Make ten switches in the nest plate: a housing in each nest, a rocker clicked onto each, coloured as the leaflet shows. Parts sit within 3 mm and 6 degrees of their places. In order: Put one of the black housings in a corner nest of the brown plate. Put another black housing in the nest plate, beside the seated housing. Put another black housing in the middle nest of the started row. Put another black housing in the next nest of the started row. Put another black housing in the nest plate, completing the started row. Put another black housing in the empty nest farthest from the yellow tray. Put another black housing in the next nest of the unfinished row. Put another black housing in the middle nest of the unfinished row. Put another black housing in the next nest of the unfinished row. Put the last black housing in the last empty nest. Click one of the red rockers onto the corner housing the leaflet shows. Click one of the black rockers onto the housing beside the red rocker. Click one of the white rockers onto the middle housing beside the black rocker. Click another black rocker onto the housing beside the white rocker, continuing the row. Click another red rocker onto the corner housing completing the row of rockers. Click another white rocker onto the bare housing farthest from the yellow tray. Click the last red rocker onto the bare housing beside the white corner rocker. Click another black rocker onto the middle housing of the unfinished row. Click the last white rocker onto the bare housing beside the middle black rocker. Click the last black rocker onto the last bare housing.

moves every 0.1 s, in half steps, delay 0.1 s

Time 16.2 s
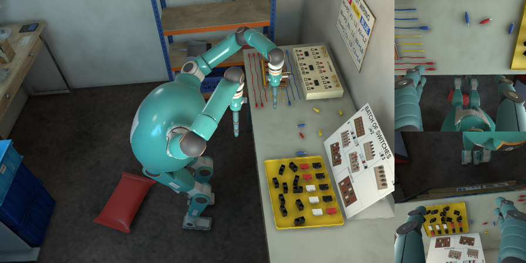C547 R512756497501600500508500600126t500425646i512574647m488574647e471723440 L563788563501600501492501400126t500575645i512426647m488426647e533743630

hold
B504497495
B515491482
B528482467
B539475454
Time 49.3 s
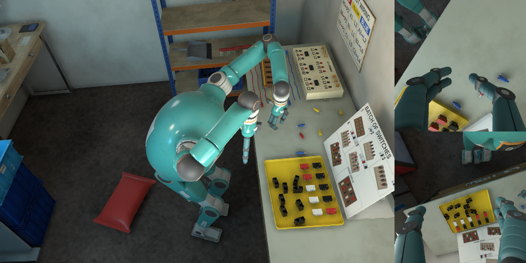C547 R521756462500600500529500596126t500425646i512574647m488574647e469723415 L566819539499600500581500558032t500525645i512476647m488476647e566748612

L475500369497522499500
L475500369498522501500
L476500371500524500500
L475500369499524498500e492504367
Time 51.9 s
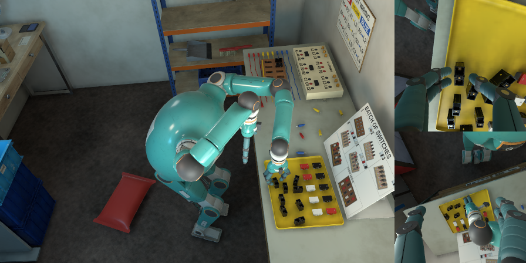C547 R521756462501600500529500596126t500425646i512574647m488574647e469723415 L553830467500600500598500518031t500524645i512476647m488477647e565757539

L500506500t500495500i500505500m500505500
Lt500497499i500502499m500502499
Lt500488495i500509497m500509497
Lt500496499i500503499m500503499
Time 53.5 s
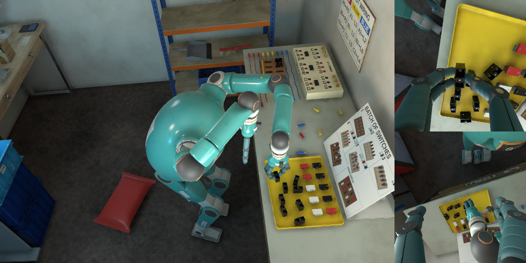C547 R521756462501600500529500596126t500425646i512574647m488574647e469723415 L553819467500600500598500518014t500515645i512484646m488484646e564752541

hold
Lt500493497
L502500508
L504500521500496500500t500493498i500506498m500506498
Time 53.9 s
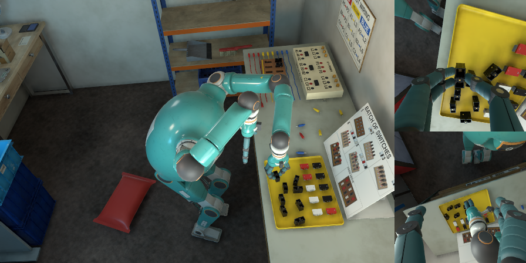C547 R521756462501600500529500596126t500425646i512574647m488574647e469723415 L553819467500600500598500518015t500516645i512484646m488484646e564752541

L510500551500490500500
L517500581500484500500
L522500608500480500500t500493497
L524500625501476502500t500494498i500505499m500505499
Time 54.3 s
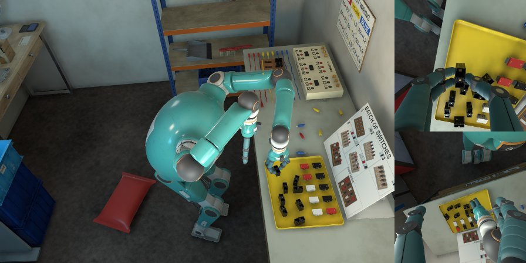C547 R521756462501600500529500596126t500425646i512574647m488574647e469723415 L555819477501600500597499524015t500516645i512484646m488484646e568750550

L525500631501476502500t500495498i500504499m500504499
L525498631501476502500e508484631
L525498631501474502500t500496499i500504499e497488634
L526498630501474502500t500497499i500503499m500503499e487496637
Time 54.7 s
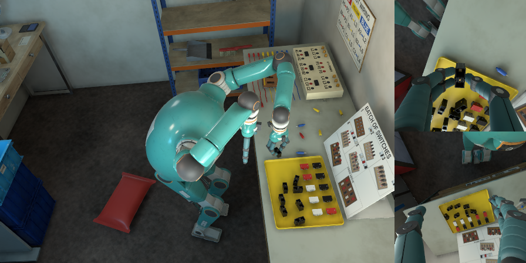C547 R521756462501600500529500596126t500425646i512574647m488574647e469723415 L561819509500600499590500543015t500516645i512484646m488484647e572746585

L525500629500476500500e476504634
L526500630500476500500t500497499i500502499e463506634
L525500631503476501500m500502499e452510630
L525500631503476501500e440516625
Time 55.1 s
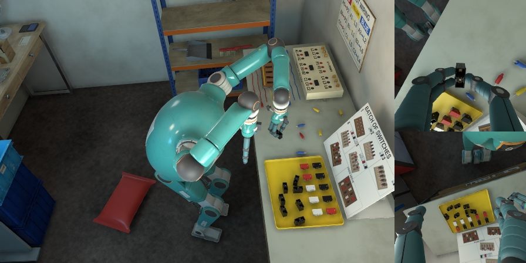C547 R521756462501600500529500596126t500425646i512574647m488574647e469723415 L566819533501600498582501557016t500517645i512484646m488484647e567747607

L524500629501476502500e429522620
L525500629500474500500i500503499m500503499e418524612
L525500631502474499500t500495499i500504499m500504499e411522597
L525500631503476501500t500495498
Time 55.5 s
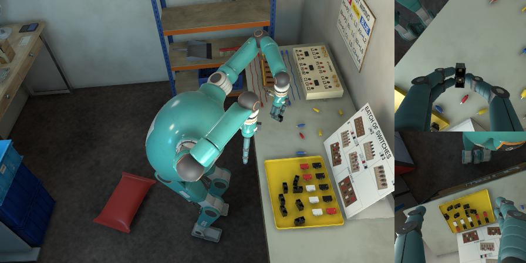C547 R521757462501600500529500596126t500425646i512574647m488574647e469723415 L571819565500600498568501573016t500517645i512483646m488484646e547752639

L526498630501476502500t500494498i500505499m500505499
L525500629500476500500t500495498
L524500629500476500500t500496499i500504499m500504499
L525500631502476499500t500497499i500503499m500503499
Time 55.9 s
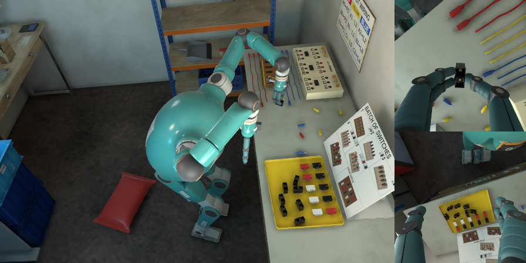C547 R521756462501600500529500596126t500425646i512574647m488574647e469723415 L576819589500600498556502583015t500516645i512484647m488484647e532757650

L526500630502476499500t500498499i500502499e437518526
L525500631503474501500m500502499e449518519
L524500629501474502500t500498499
L524500629500476500500
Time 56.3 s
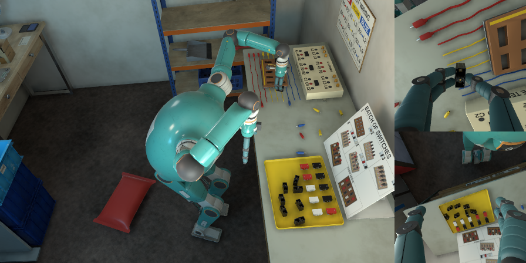C547 R521756462501600500529500596126t500425646i512574647m488574647e469723415 L581819617500600498539502592016t500517645i512484646m488484647e517761656

L525500629502476499500t500495499i500503499m500503499
L526500630502476499500t500494498i500504499m500504499e492502502
L525500627502476499500t500493498m500505499e506502499
L524502621502478499500t500495498e516500496
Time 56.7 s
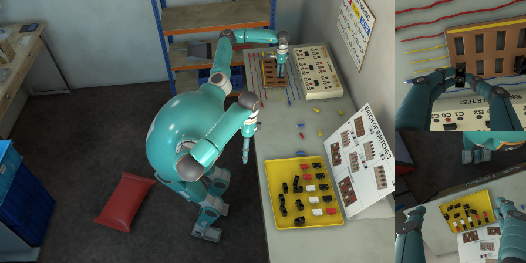C547 R521756462501600500529500596126t500425646i512574647m488574647e469723415 L586819645500600497522503597016t500516645i512484646m488484646e513761658

L519508594503482501500m500504499e520498494
L514516562502488499500t500497499i500503499m500503499
L509526531502494499500t500498499i500502499
L504534512m500502499
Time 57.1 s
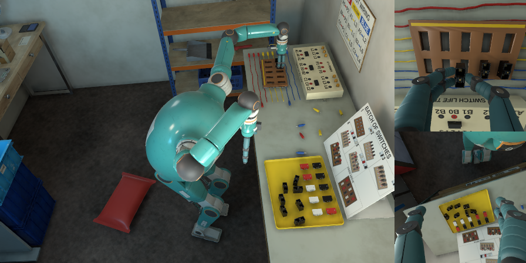C547 R521756462501600500529500596126t500425646i512574647m488574647e469723415 L590820666500600497509503600015t500516645i512484646m488484647e516761657

L501528502
L502516499t500497499
L502506499t500494498i500504499m500504498
Lt500493498i500505499m500505498
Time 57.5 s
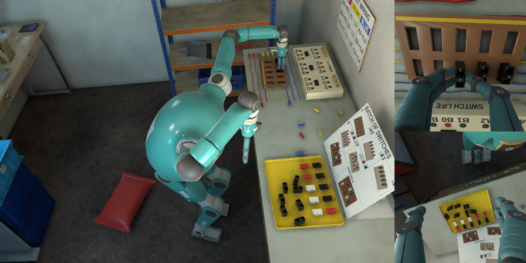C547 R521756462501600500529500596126t500425646i512574647m488574647e469723415 L590826667500600497508503600016t500517645i512484646m488484647e517761656

hold
hold
hold
L499500498502498499500t500491497i500507498m500507498
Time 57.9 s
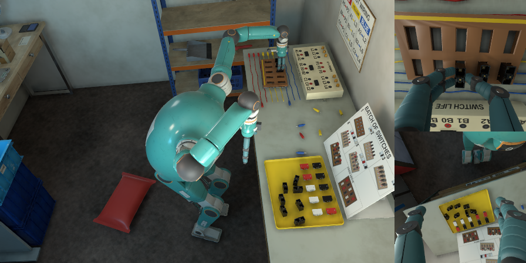C547 R521756462501600500529500596126t500425646i512574647m488574647e469723415 L591826667500600497508503600015t500516645i512484647m488484646e518761656

L498502496504498498500t500487494i500510496m500511496
L497504499504500498500
L497506499504500498500i500510496
L500508500t500487495i500511496
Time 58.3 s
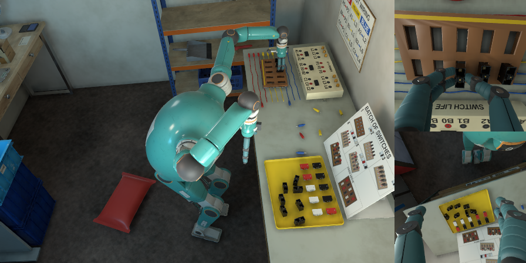C547 R521756462501600500529500596126t500425646i512574647m488574647e469723415 L590827667501600499507501600014t500515645i512484646m488484646e516761657

L502510499t500486495i500512496m500512496
L500512500t500485494
L499512498
L500514500t500486494i500511496
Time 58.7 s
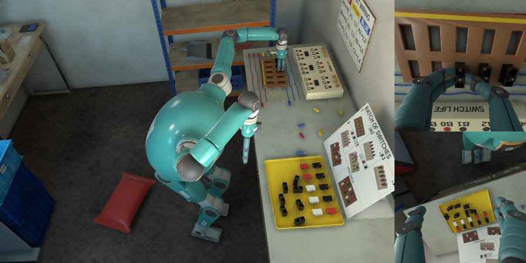C547 R521756462501600500529500596126t500425646i512574647m488574647e469723415 L590829667501600500507500600014t500515645i512485646m488485646e516761657

L502514499
L500506500t500487495i500510496m500511496
Lt500488495m500510496
hold
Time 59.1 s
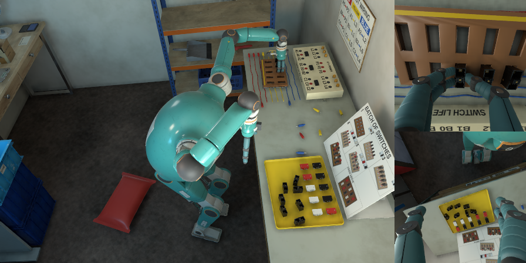C547 R521756462501600500529500596126t500425646i512574647m488574647e469723415 L590831667501600500507500600014t500516645i512485646m488485646e517761657

Li500509497
L500502500t500491497i500507498m500507498
Lt500497499i500502499m500502499
L500500500t500501500i500499500m500499500
Lt500502500i500498500m500498500
Lt500503500i500497500m500497500
Lt500504500i500496500m500496500
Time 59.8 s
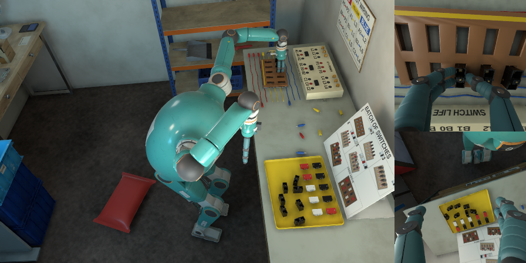C547 R521756462501600500529500596126t500425646i512574647m488574647e469723415 L590831667501600500507500600018t500518645i512483646m488483646e517761657

Lt500506500i500494500m500494500
hold
Lt500502500i500498500m500498500
L500494500t500502500i500498500m500498500
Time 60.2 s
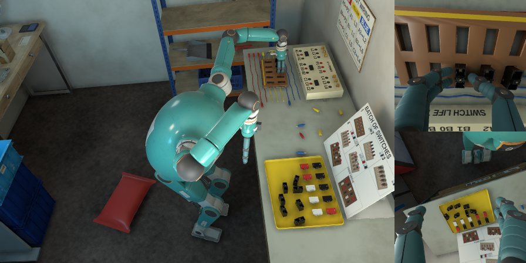C547 R521756462501600500529500596126t500425646i512574647m488574647e469723415 L590831667501600500507500600029t500524645i512478646m488478646e516761657

L500486500
L499468498
L499448494500502500500e492502502
L496448471500506500500e488506504
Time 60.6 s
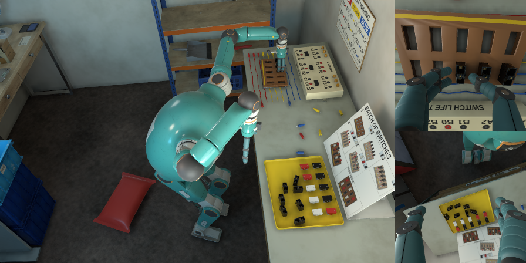C547 R521756462501600500529500596126t500425646i512574647m488574647e469723415 L590826667501600500507500600031t500525646i512476646m488476646e516761657

L493462443500510500500
L487480412501516502500
L483492387501520502500
L481500375498522501500e500502500
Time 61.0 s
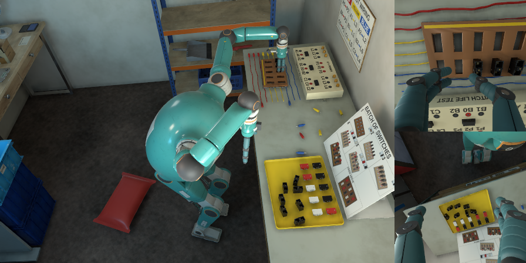C547 R521756462501600500529500596126t500425646i512574647m488574647e469723415 L588819652501600501517499599032t500525646i512476646m488476646e513761657

L481502370498522501500e511504499
L481500370498522501500e522498495
L480500369498524501500e535490489
L481500370498524501500e545490486
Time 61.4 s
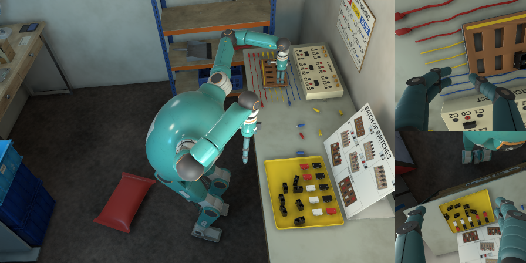C547 R521756462501600500529500596126t500425646i512574647m488574647e469723415 L584818625502600501533499595032t500525646i512476646m488476646e515761657

L481500370499524503500e558492482
L481500370498522501500
L481502370498522501500
L480500369498522501500
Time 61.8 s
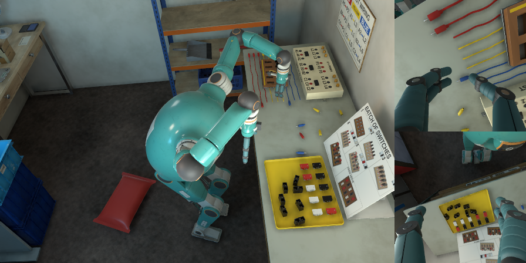C547 R521756462501600500529500596126t500425646i512574647m488574647e469723415 L580819597501600501548498587032t500525646i512476646m488476646e527758653

L479500371498522501500
L479500371498524501500
L481500370498524501500
L481500370498522501500
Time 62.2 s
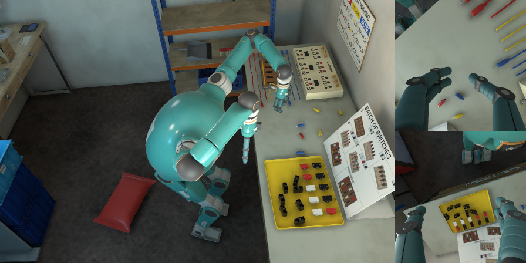C547 R521756462501600500529500596126t500425646i512574647m488574647e469723415 L575819569501600501563499578032t500525646i512476646m488476646e546753640

L479500371498522501500e579478395
L479500371498524501500e569476384
L481500370500524500500e561482381
L481500370500522500500e552490372
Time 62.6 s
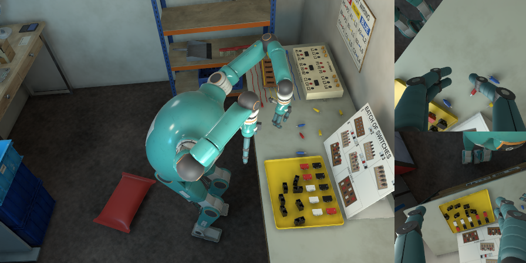C547 R521756462500600500529500596126t500425646i512574647m488574647e469723415 L571819541501600501575499566032t500525646i512476646m488476646e563748618

L479500371498522501500e539496374
L479500371498524501500e527498374
L479500371498524501500e516500373
L481500370497522499500
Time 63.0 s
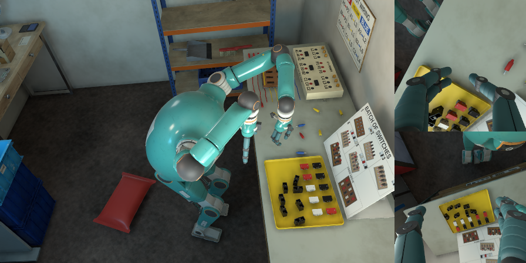C547 R521756462501600500529500596126t500425646i512574647m488574647e469723415 L567819514500600501585499552032t500525646i512476646m488476646e572747590

L479500371497522499500
L480500373498524501500
L479500371500524500500
L481502370499522498500
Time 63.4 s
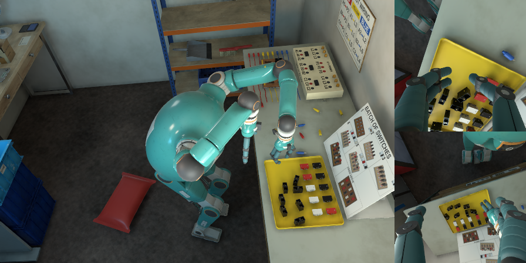C547 R521756462500600500529500596126t500425646i512574647m488574647e469723415 L563819486499600501593500537032t500525646i512476646m488476646e572749562

L481500370497522499500
L481500375497524499500
L482500381497522499500
L487502401497518499500
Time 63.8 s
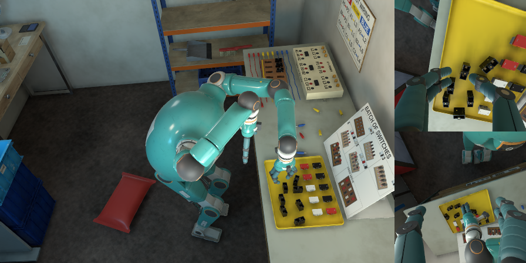C547 R521756462500600500529500596126t500425646i512574647m488574647e469723415 L558819458499600501598501520032t500525646i512476646m488476646e562755536

L493506429499512498500
L498516461498508496500
L498526483
L501526497
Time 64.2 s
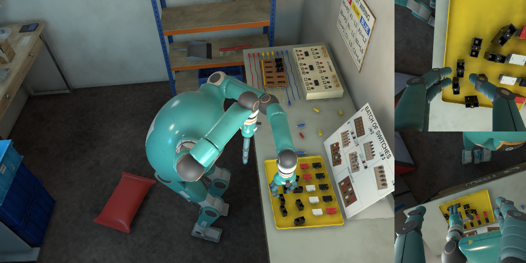C547 R521756462501600500529500596126t500425646i512574647m488574647e469723415 L556821445500600501599500512032t500525646i512476646m488476646e549761519

L500518500
hold
L500504500
hold
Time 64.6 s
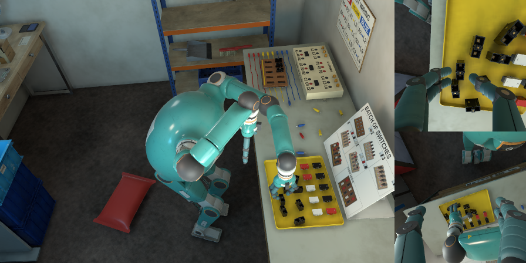C547 R521756462501600500529500596126t500425646i512574647m488574647e469723415 L556824445500600500599500512032t500525646i512476646m488476646e550763519

hold
hold
L502504499
L502512499501500502500
L502520499
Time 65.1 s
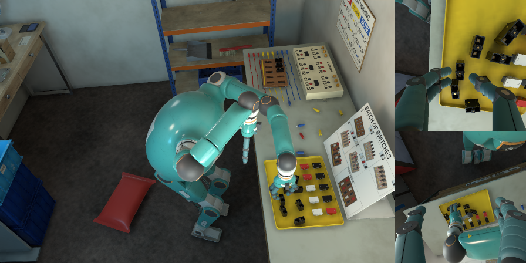C547 R521756462501600500529500596126t500425646i512574647m488574647e469723415 L556825445500600500599500512032t500525646i512476646m488476646e550763519

L500522500
L500520500
L500518500t500496500i500504500m500504500
L500514500t500495500i500505500m500505500
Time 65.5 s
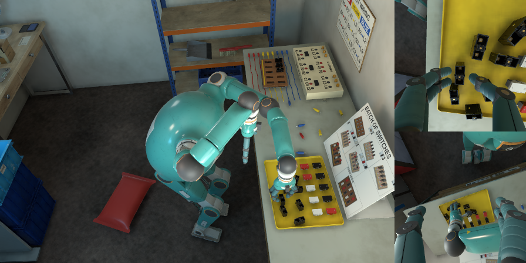C547 R521756462501600500529500596126t500425646i512574647m488574647e469723415 L556830445500600500599500512031t500524646i512477646m488477646e550766519

L500510500t500495500
L500506500t500495500i500505500m500505500
Lt500497499i500502499m500502499
Lt500488495i500509497m500509497
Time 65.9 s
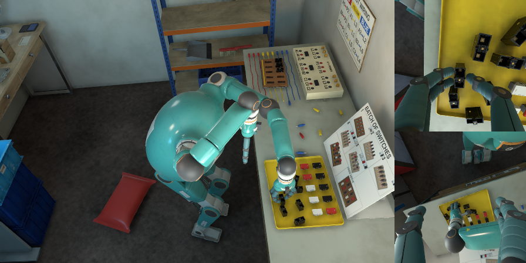C547 R521756462501600500529500596126t500425646i512574647m488574647e469723415 L556832445500600500599500512020t500519645i512482646m488482646e550767519

Lt500496498i500503499m500503499
L500498500t500489496i500508498m500508498
L500492500t500482493i500515495m500515495
L500484500t500478490i500518493m500518493
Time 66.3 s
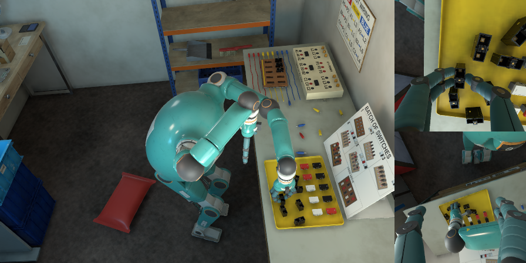C547 R521756462501600500529500596126t500425646i512574647m488574647e469723415 L556831445500600500599500512015t500515644i512484646m488484646e550767519

L502472499t500480490
L503462501t500482492i500516494m500516494
L501456502t500484493i500514495m500514495
L498458501t500485494i500513495m500513495
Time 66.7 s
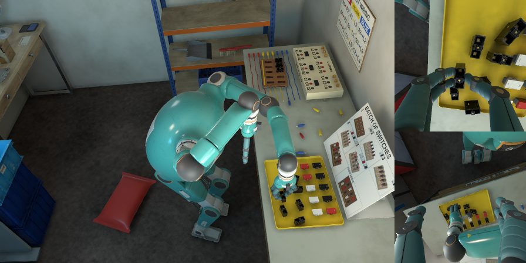C547 R521756462501600500529500596126t500425646i512574647m488574647e469723415 L557825445500600500599500512013t500515644i512484646m488484646e550764519

L497468499t500487495i500512496m500512496
L500480500i500511496m500511496
L500490500t500488495i500510496m500510496
Lt500489496i500509497m500509497
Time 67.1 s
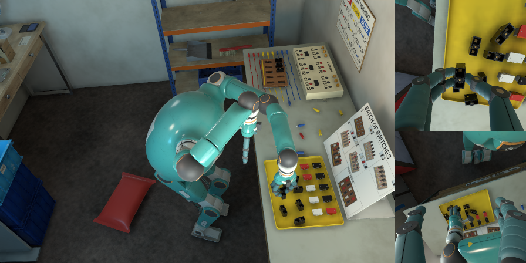C547 R521756462501600500529500596126t500425646i512574647m488574647e469723415 L557819445500600500599500512014t500515644i512484646m488484646e549760519

Lt500490496
Li500508497m500508497
Lt500491496
L502500508500498500500t500491497
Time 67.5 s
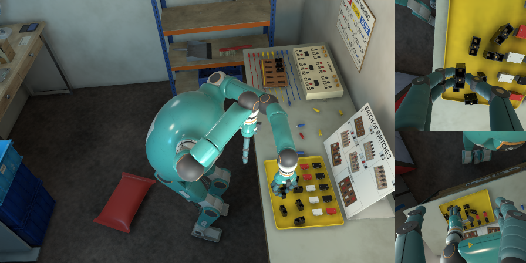C547 R521756462501600500529500596126t500425646i512574647m488574647e469723415 L557819445500600500599500512014t500515645i512484646m488484646e549760519

L504500521500496500500i500507498m500507498
L509500549500490500500
L513500579500486500500
L518498605498480501500t500492497
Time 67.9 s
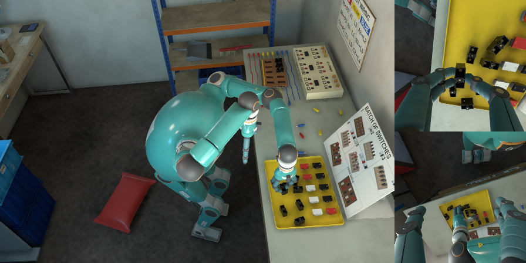C547 R521756462501600500529500596126t500425646i512574647m488574647e469723415 L558819452500600500599500517015t500516645i512484646m488484646e554758524

L519498621499476503500t500493498i500506498m500506498e566462619
L521500629501476502500t500494498e555470620
L521500629503476501500e543476624
L521500629501476502500t500495498i500505498m500505498
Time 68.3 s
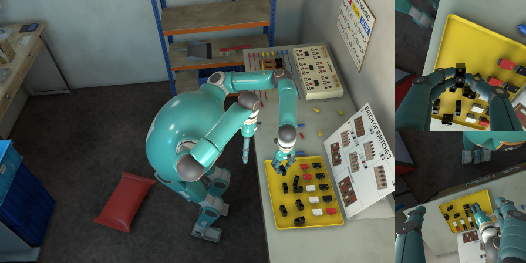C547 R521756462501600500529500596126t500425646i512574647m488574647e469723415 L562819478500600499594500533015t500516645i512484646m488484646e568752549

L522500630501476502500i500504498m500504498
L521498629501476502500
L521498629501476502500i500504499m500504499
L522500630503476501500t500492497i500506498m500506498
